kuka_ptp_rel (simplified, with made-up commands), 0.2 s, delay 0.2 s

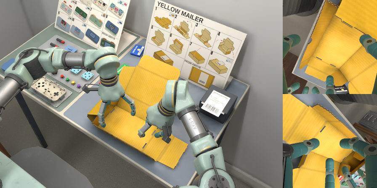R joints 88 37 -76 95 -112 113 99, 494 -131 128, -14 30 -94, -21 92 32, 44, tips 0 -30 145, 25 15 145, -26 15 145. L joints 88 19 -75 91 -125 120 94, 488 21 122, -10 -15 -98, 47 86 -18, 118, tips 0 67 146, 58 -33 147, -58 -33 147. Torso joints 292. Base. Camera 24 -425 1015, 52 36 -78, 57 -82 0

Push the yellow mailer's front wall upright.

R: PTP_REL {A1 -2.42, A2 -0.87, A3 -0.52, A4 -1.87, A5 -0.64, A6 -2.41, A7 -1.33}
R: GRIP(18.1)
R: SET_thumb({thumb_x 0.0, thumb_y -0.3, thumb_z 0.6})
R: SET_index({index_x 1.5, index_y 0.7, index_z 0.6})
R: SET_middle({middle_x -0.5, middle_y 0.7, middle_z 0.6})
L: PTP_REL {A1 -0.83, A2 -1.42, A3 -0.14, A4 -0.05, A5 -0.34, A6 -0.75, A7 0.82}
L: GRIP(120.1)
